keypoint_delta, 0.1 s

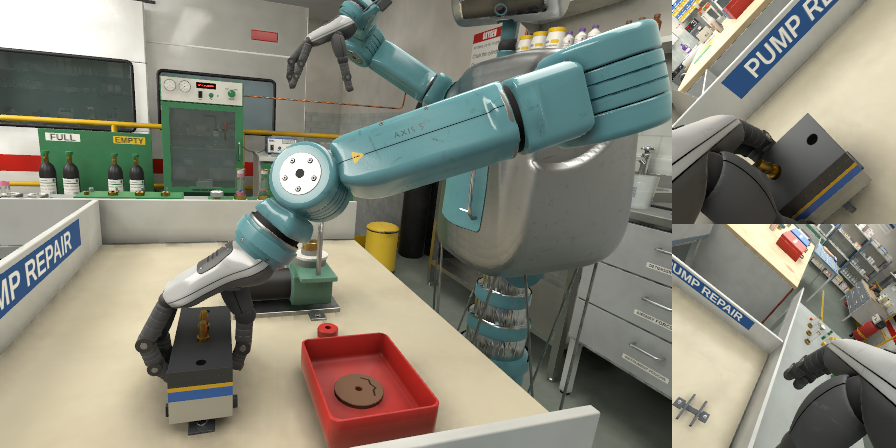R -36 -84 869, 0 100 0, -99 0 -12, 96, tips 15 -12 123, 21 106 124, 4 106 125. L -125 251 375, 0 100 0, 96 0 27, 51, tips 15 -14 124, 23 -80 125, 6 -80 125. Base. Camera 284, 2 24 97, 100 -6 0

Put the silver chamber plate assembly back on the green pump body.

R500500500 L500500500484500495516500504t504454484i498526495m499526493 B500500500
